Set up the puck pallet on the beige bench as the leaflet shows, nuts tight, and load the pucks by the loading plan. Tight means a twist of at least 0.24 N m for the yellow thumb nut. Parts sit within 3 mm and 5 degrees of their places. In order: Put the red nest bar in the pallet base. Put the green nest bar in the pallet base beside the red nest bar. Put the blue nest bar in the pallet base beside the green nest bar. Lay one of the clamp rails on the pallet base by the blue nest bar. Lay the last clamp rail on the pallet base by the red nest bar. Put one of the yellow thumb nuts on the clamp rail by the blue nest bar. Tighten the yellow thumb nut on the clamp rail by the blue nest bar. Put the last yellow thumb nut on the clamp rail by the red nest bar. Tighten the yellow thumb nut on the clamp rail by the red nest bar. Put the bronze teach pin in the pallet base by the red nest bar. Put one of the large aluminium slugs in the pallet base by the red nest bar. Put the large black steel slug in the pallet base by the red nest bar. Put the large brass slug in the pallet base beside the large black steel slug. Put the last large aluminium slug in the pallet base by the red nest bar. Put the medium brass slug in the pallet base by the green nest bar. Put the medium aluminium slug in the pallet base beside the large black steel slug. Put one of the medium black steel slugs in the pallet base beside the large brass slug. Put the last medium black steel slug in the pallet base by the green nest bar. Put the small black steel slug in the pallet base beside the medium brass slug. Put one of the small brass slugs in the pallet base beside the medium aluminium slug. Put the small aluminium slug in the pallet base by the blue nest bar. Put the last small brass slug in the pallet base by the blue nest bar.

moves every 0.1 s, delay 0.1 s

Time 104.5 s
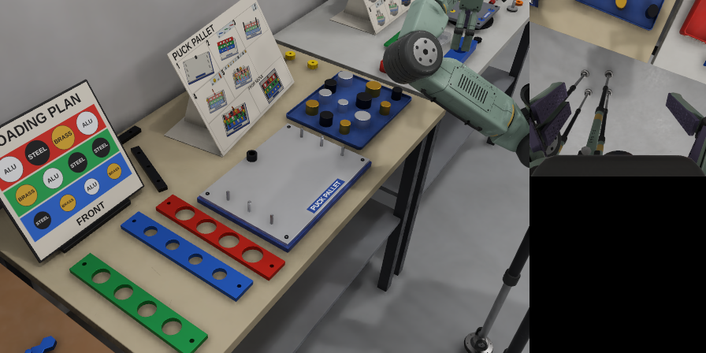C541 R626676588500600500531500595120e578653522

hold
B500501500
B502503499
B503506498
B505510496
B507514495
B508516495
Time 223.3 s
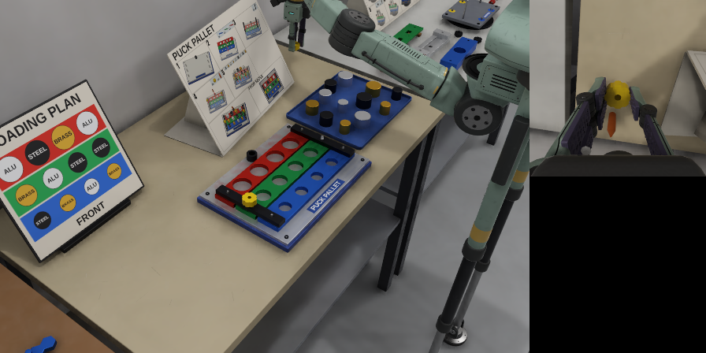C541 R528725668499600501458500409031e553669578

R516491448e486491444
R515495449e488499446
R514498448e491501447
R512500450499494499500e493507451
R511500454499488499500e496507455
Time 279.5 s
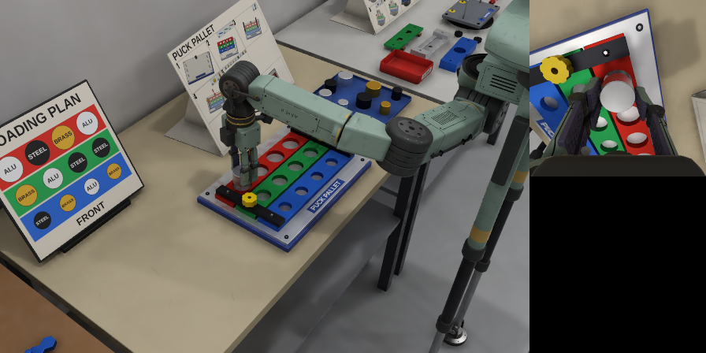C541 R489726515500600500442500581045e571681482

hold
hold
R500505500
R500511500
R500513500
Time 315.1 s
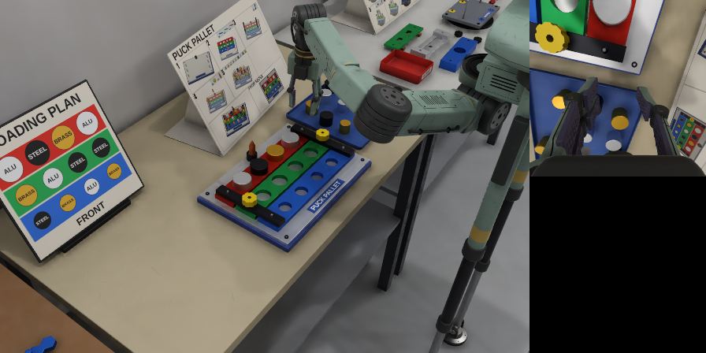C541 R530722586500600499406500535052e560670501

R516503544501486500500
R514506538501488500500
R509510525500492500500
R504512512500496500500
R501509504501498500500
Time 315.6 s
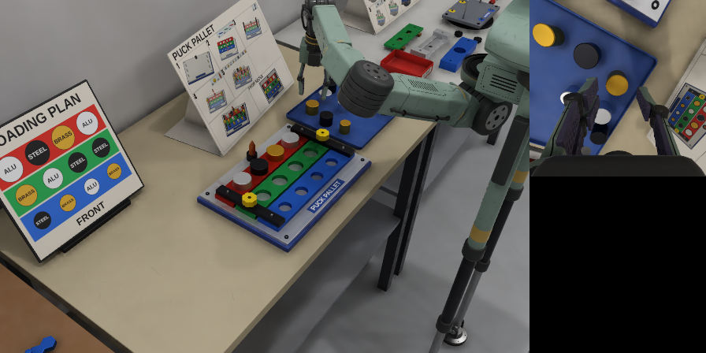C541 R536726602500600499402500518052e554667514

hold
R500500500
hold
R501501500
R501507500
R501513500
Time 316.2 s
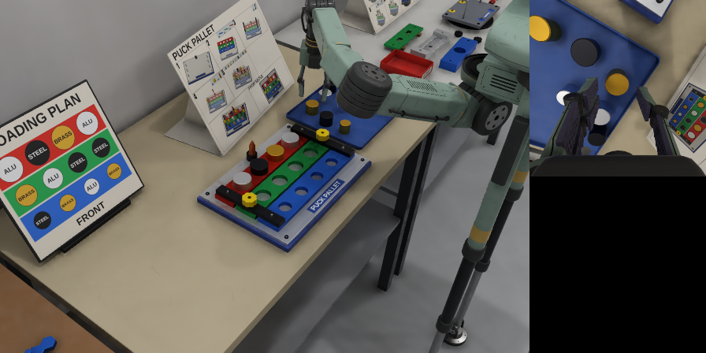C541 R537727602500600500401500517052e554669514

R500517500
R500518500
R500515500
R500511500
hold
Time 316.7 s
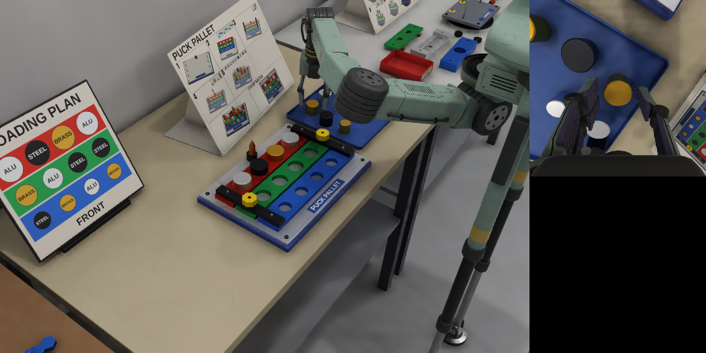C541 R537736602500600500401500517052e553672513

R500501500
R500500500500500500475
hold
hold
hold
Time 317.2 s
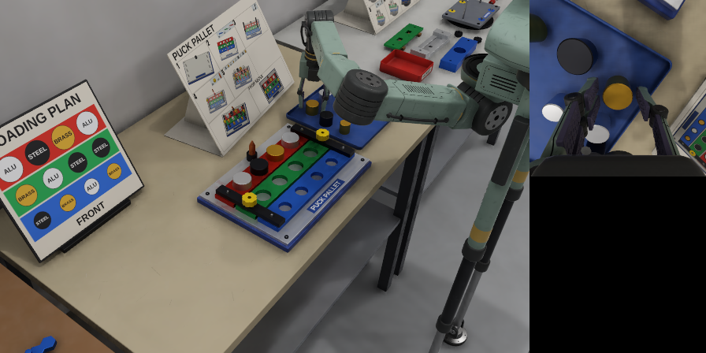C541 R537736602500600500401500517045e552672513

hold
hold
hold
hold
R500498500
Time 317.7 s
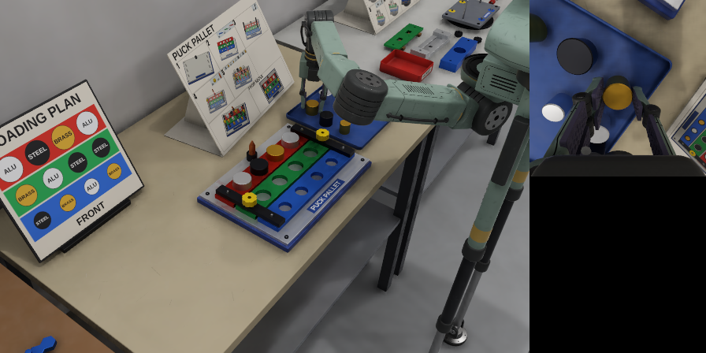C541 R537736602500600500401500517037e552672513

R500491499
R499481497
R496472490
R493467480500499500500
R488471468500498500500
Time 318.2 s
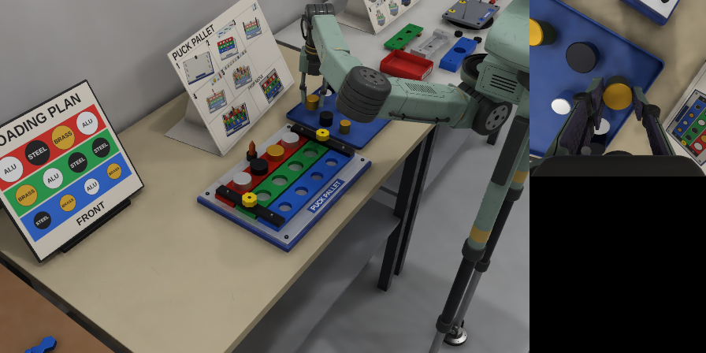C541 R535726598500600500401500516037e556668510

R485479459500498499500
R483487453500498499500
R482493452499498500500
R482497452499497500500
R483499453500497500500
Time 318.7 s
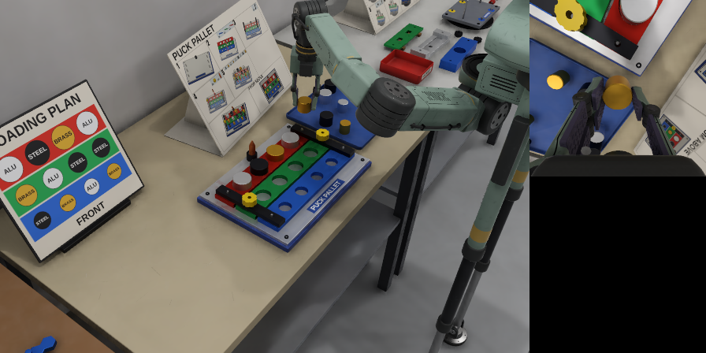C541 R526719574500600500401500512037e566669493

R482499451500497500500
R482499452499498500500
R482499452499498500500
R483500452499497500500
R483499453500497501500
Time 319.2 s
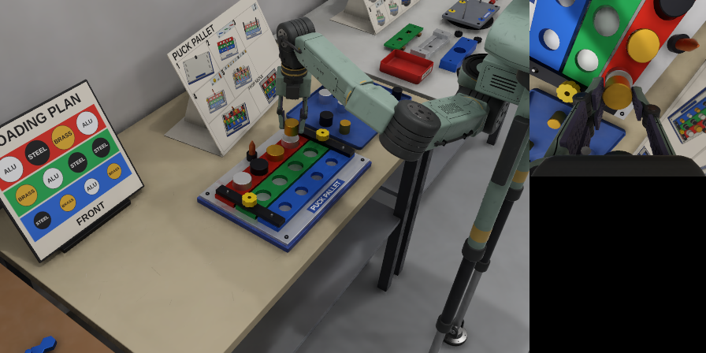C541 R517719547501600500400501507037e576673481

R482499453500498501500
R482499452499498500500
R483500452499497500500
R483500451500497500500
R483501452500497500500
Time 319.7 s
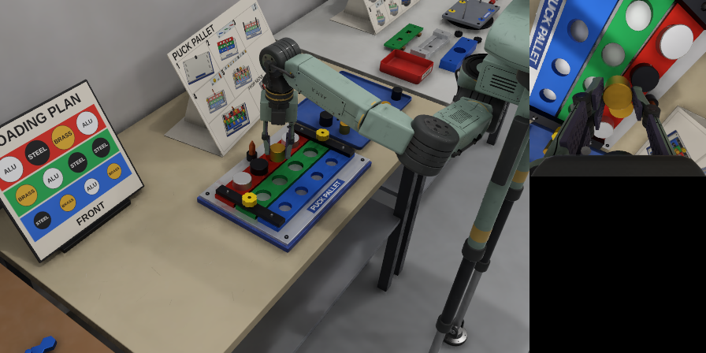C541 R508720524500600500400500503037e583676474

R484505458
R487510465499498501500
R491513477
R496514489
R499509498
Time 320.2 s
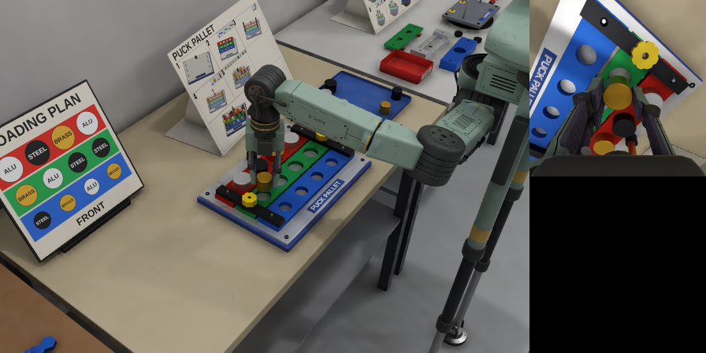C541 R502725505500600500400500500037e584680472

hold
hold
hold
R500504502
R500509502
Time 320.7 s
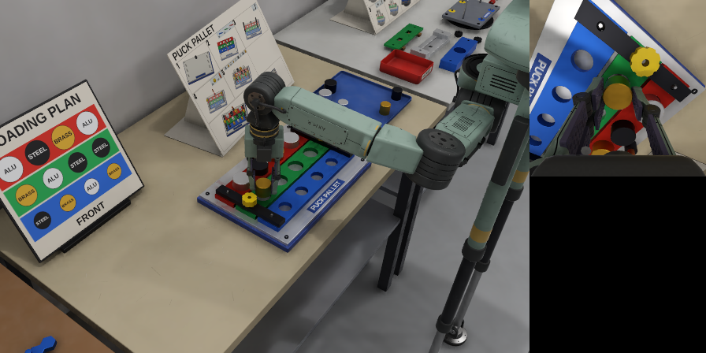C541 R502727505500600500400500500037e584680472

R500512501
R500511500
R500506500
hold
hold
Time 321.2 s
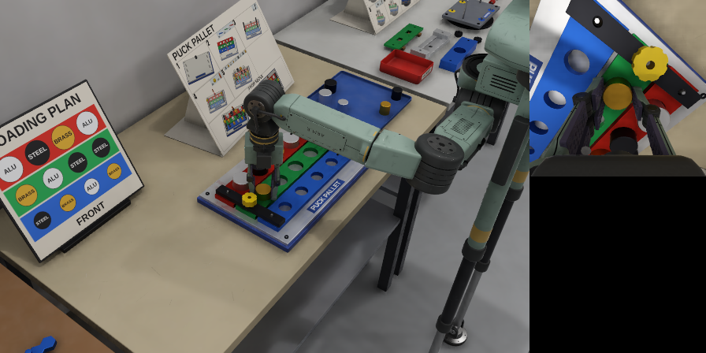C541 R502731506500600500400500500037e584683471

R500501500500500500511
hold
hold
hold
R500495500
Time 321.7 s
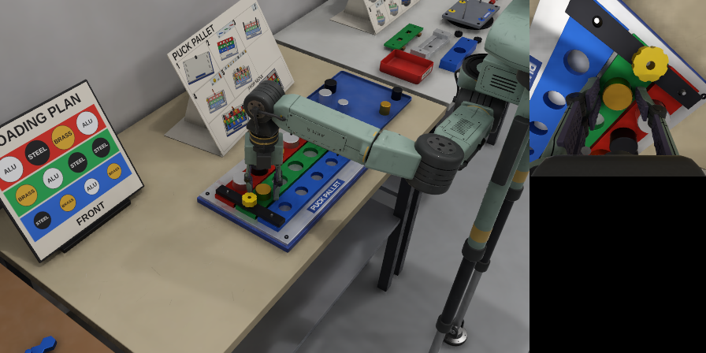C541 R502732506500600500400500500048e584683471

R500486500
R503479507500500500504
R508477520
R513481533
R517489542
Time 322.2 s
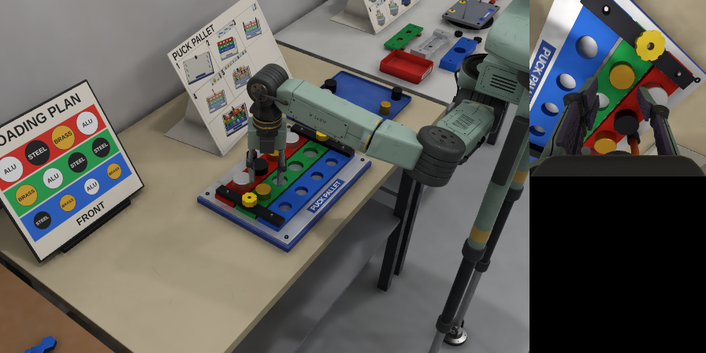C541 R505722513500600500400500500052e584677473

R520497547
R520499549
R520500548
R520500547
R519500547
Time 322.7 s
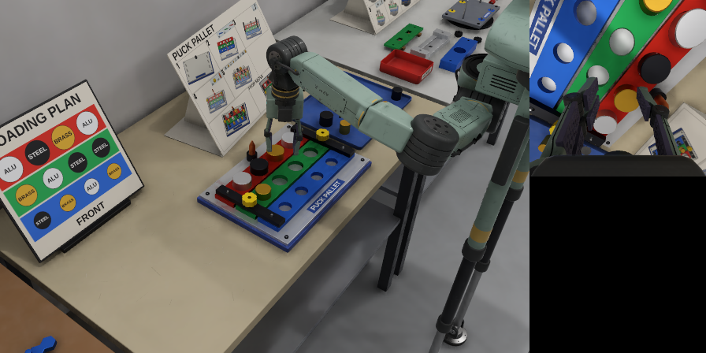C541 R515721539499600499400499500052e580674477

R520500549
R520500549
R520500549
R520500549
R520500548
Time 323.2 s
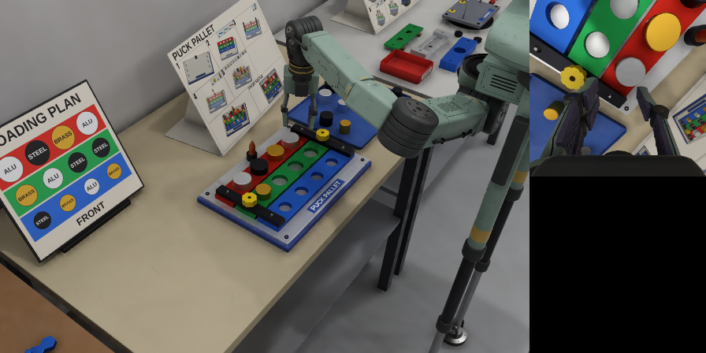C541 R526721566500600499400500500052e570670488

R520500548
R520500549
R520500548
R520500549e476504535
R520500549e476507538
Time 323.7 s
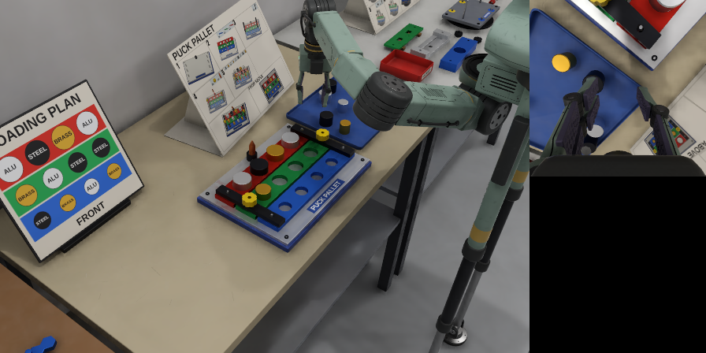C541 R537721592500600499400500500052e558667505

R520500548
R519502545
R517505541
R513510532
R507514518
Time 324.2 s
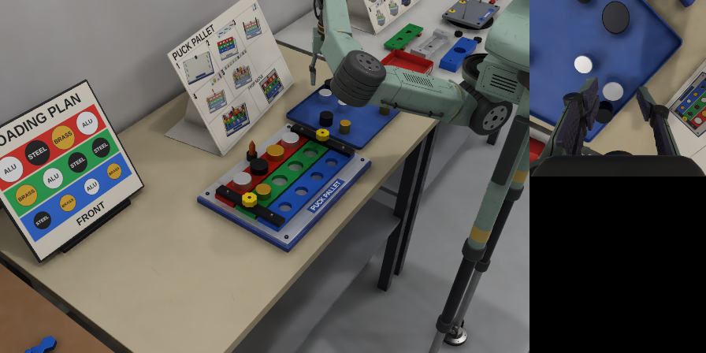C541 R546724615500600499400500500052e551667525

R503511507
R501505502
hold
hold
hold
R500507500
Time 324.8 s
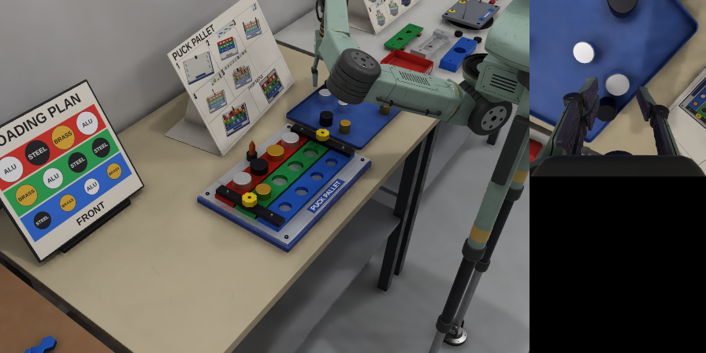C541 R547726617500600500400500500052e550668526

R500515500
R500519500
R500518500
R500514500
R500510500
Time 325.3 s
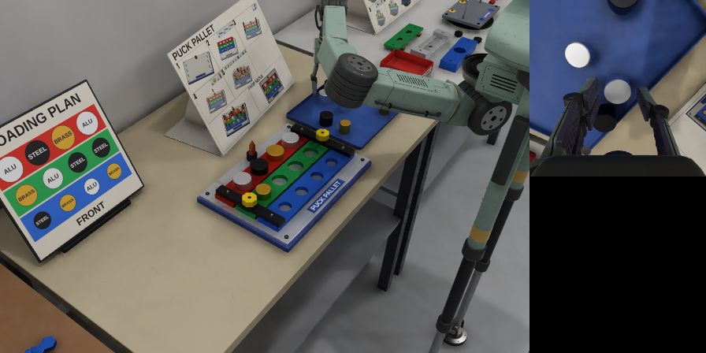C541 R547734617500600500400500500052e549672526

R500505500
hold
R500500500
R500500500500500500475
hold
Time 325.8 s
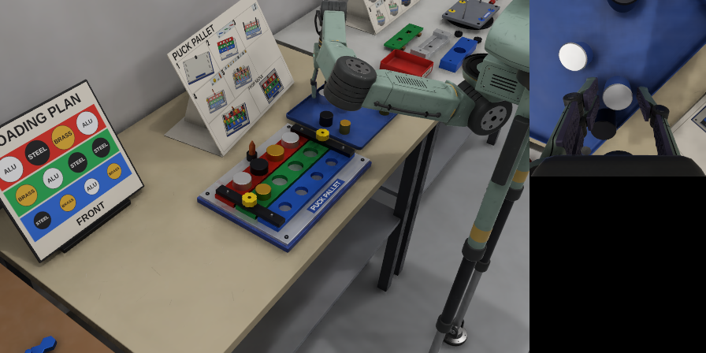C541 R547736617500600500400500500051e548672526

hold
hold
hold
hold
hold
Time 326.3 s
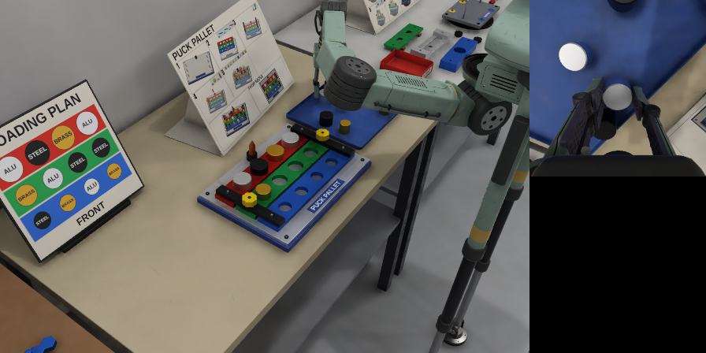C541 R547736617500600500400500500037e548672526

hold
R500498500
R500490500
R499481498
R496473489
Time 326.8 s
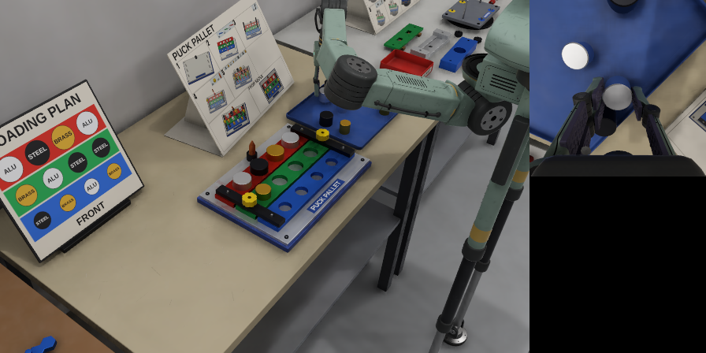C541 R547732617500600500400500500036e549670526

R492468479
R488473468
R485480458
R483489454
R482494452
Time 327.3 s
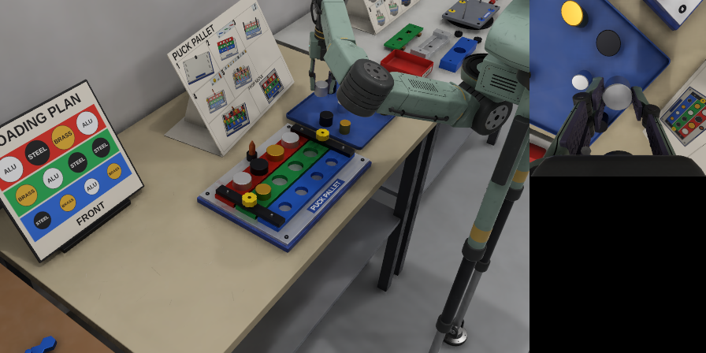C541 R540720598500600501400500500036e556667509

R482497451
R482499451
R482500451
R483500452
R482500453
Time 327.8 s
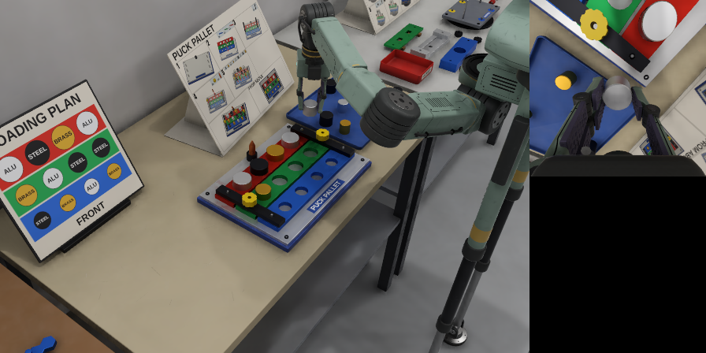C541 R531719572500600501400500500036e567672490

R482500451
R482500451
R482500451
R482500451
R482500452e522493485
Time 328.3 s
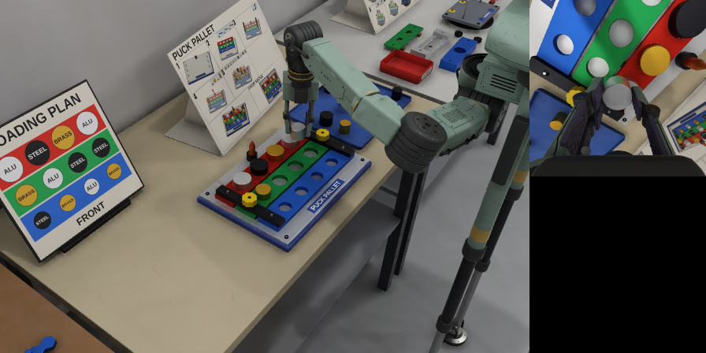C541 R521719546500600501400500500036e578677477

R482500452e521490488
R483501452e517497489
R485506458
R487511463
R492515477
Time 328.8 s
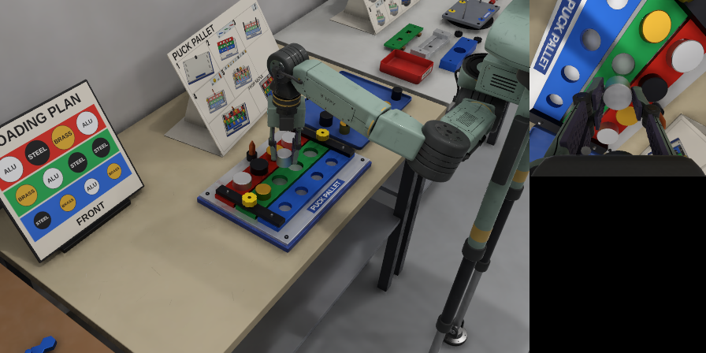C541 R513722522500600500400500500036e586677472

R496515489
R498509498
hold
hold
hold
R501505500
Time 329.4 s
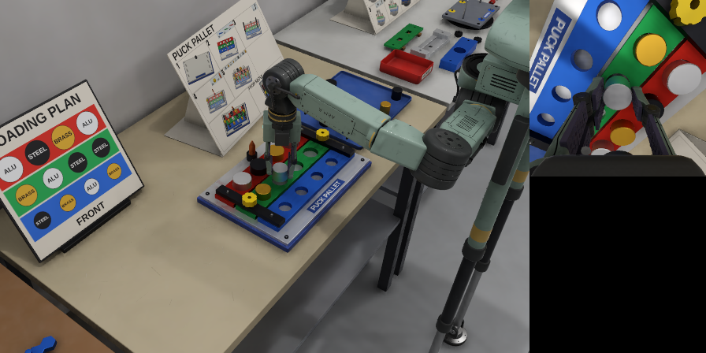C541 R512726519500600500400500500036e587679471

R501511501
R500513501
R500511500
hold
R500502500
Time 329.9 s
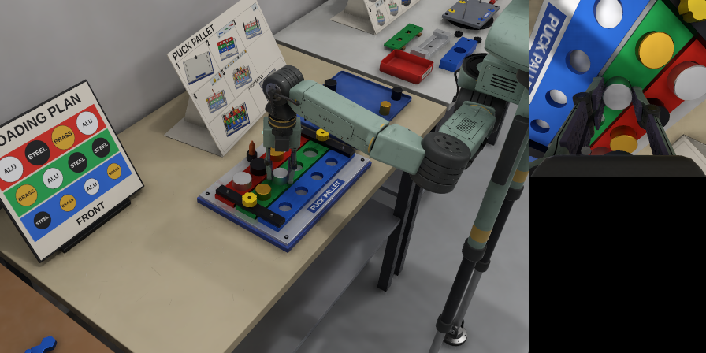C541 R512731519500600500400500500036e587681470

hold
hold
R500501500500500500512
hold
hold
hold
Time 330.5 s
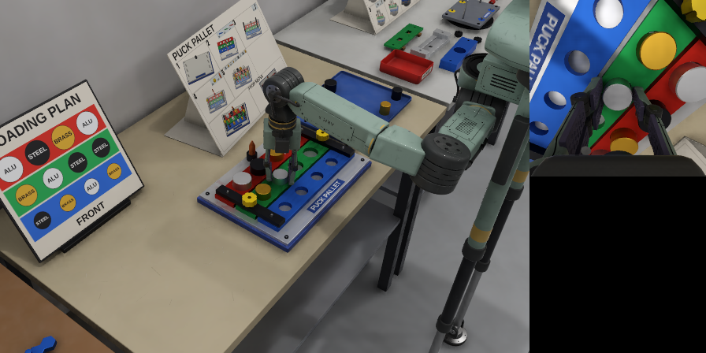C541 R512732519500600500400500500049e587682470

R500494500
R500485500
R503478506500500500504
R509476518500499500500
R515481532500498500500
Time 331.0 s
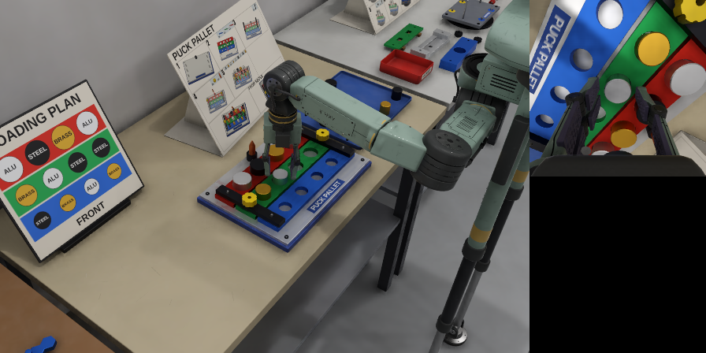C541 R514724522500600500400500499053e587677471

R520491542500497500500
R523498547500496499500
R524500548500496499500
R524500549500497500500
R524500550501497500500
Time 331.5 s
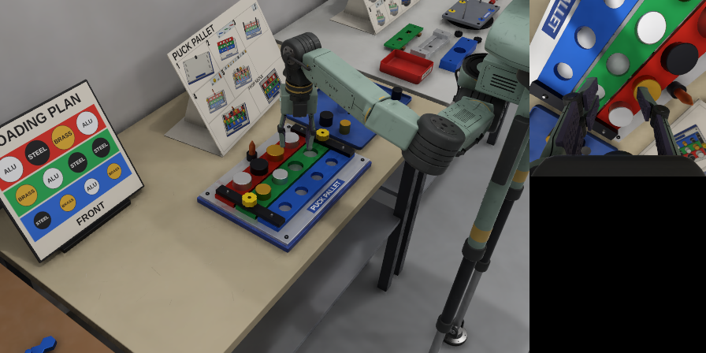C541 R526721547500600499400500493053e581672477

R524500549501496499500
R524500547501496499500
R524500549501497500500
R524500549500497500500
R523501546500497500500e473503530
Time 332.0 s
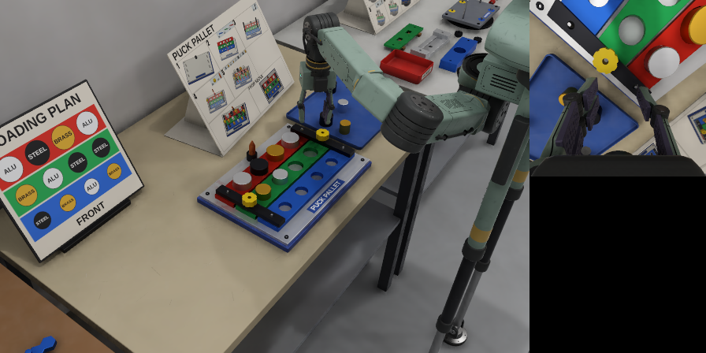C541 R539721574500600499401500486053e570665490

R521505542501497499500e474510527
R516510533e481506522
R509514519501499500500e490503513
R504512508
R501506502
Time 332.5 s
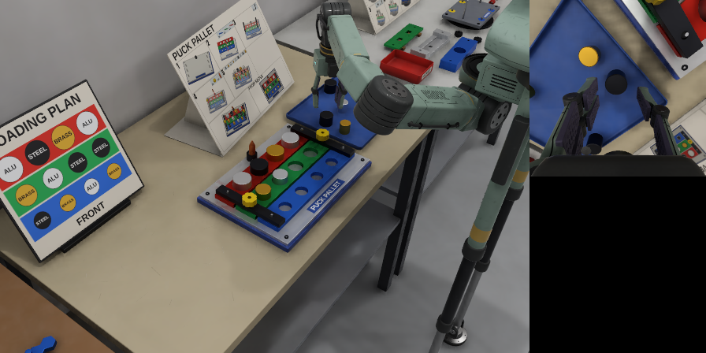C541 R546726588500600500401500483053e561668500

hold
hold
hold
R500507500
R500515500
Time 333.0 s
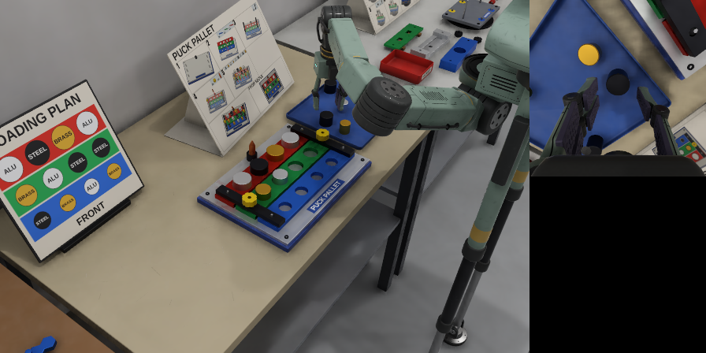C541 R546728589500600500401500483053e561669499

R500518500
R500518500
R500515500
R500510500
R500505500
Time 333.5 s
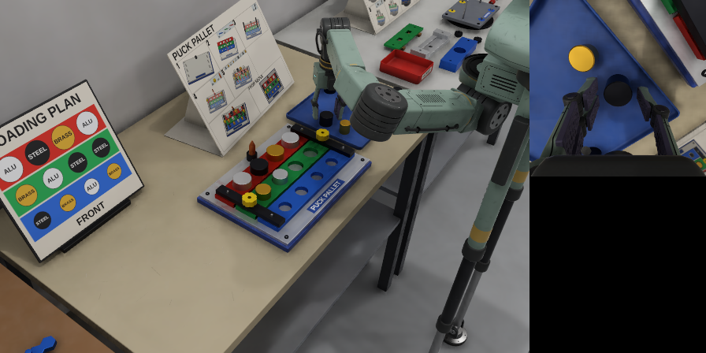C541 R546735589500600500401500483053e560673499

hold
hold
R500500500500499500475
hold
hold
hold
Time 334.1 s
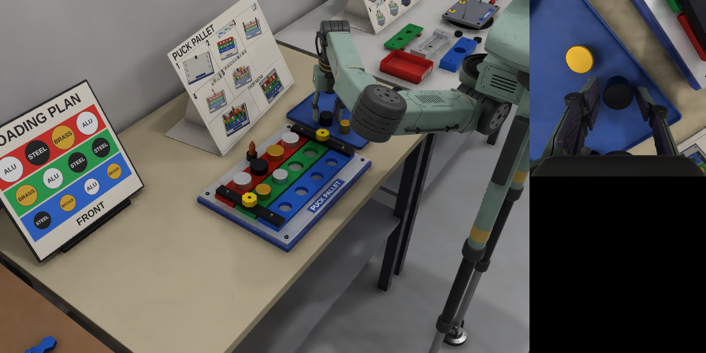C541 R546736589500600500402500482043e560673499

hold
hold
hold
hold
R500495500
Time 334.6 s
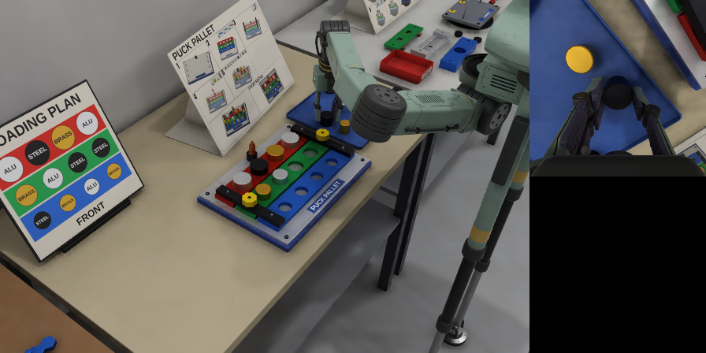C541 R546736589500600500402500482037e560673499

R499485499
R497473494
R494463486
R489463474
R484471463
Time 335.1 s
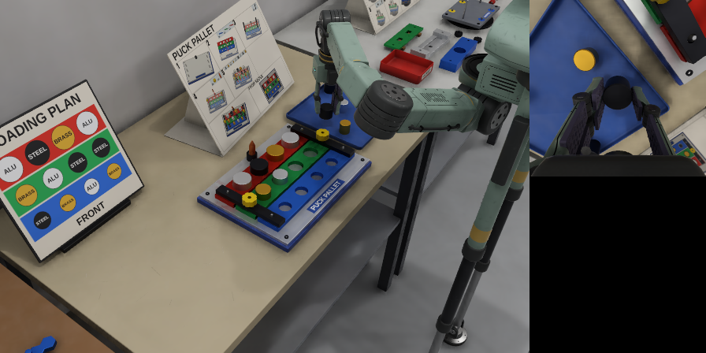C541 R544724584500600501402500482037e565668495

R480480455
R479488451
R479494450
R479498450
R479500450
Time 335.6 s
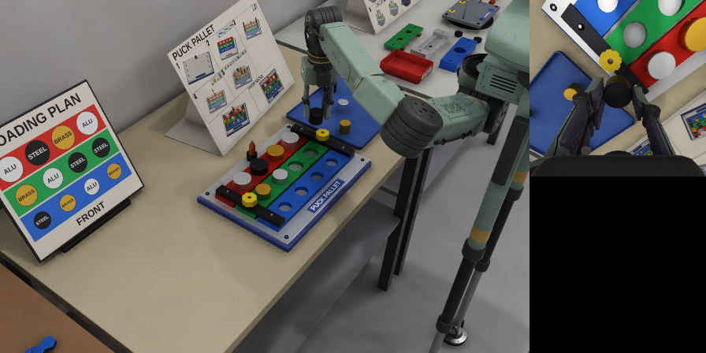C541 R532716557501600501402501482037e577672480

R478502450
R480507453
R483515460e516503488
R487520470e515497491
R493519484e508499495
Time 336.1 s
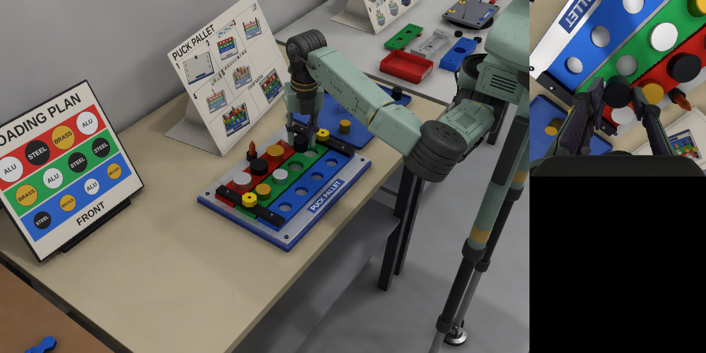C541 R523721535501600501402501482037e587676472

R498514495e502503498
Re500501500
hold
hold
hold
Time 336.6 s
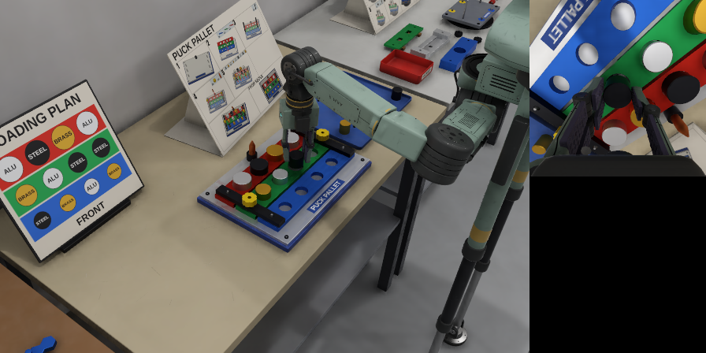C541 R522726532500600500402500482037e587676471

R500503499
R500506498
R500508498
R500508499
R500509499
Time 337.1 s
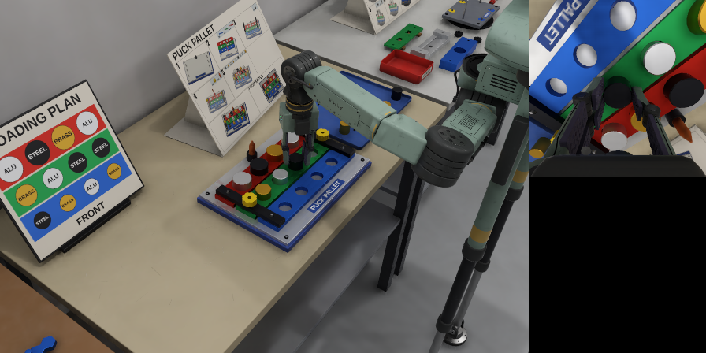C541 R522729532500600501402500482037e588678471

R500507499
hold
R500504498
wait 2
R501499499
R501493499
R501488498
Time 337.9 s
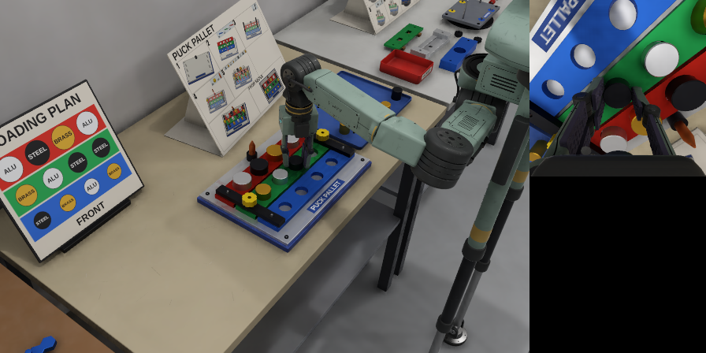C541 R522730532500600501402500482037e588678470

R500487498
R500491498499500500500
R500496500
hold
hold
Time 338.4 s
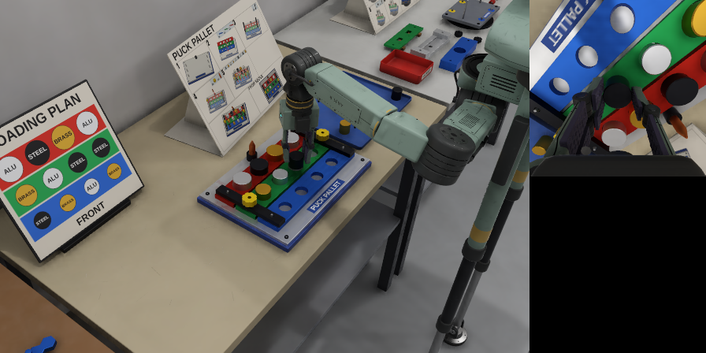C541 R522726532500600500402500482037e588676471

R500504500
R500510500
R500512500
R500514499
R500514498
